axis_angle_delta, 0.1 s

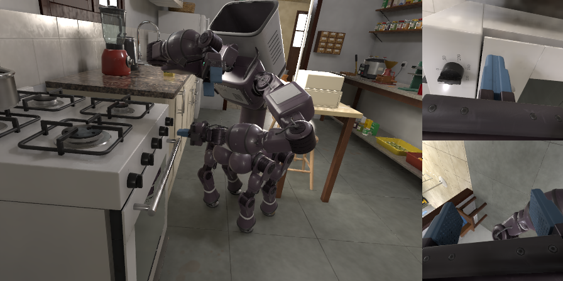R 688 273 1018, 34 51 -79, -40 -68 -62, 93. L 653 64 772, 61 -79 -4, -2 4 -100, 0. Camera 1291 875 1168, -66 -64 -38, -72 69 9

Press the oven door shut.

right position: 0.0 0.0 0.0
left position: -2.2 2.5 0.0; gripper: 3.4
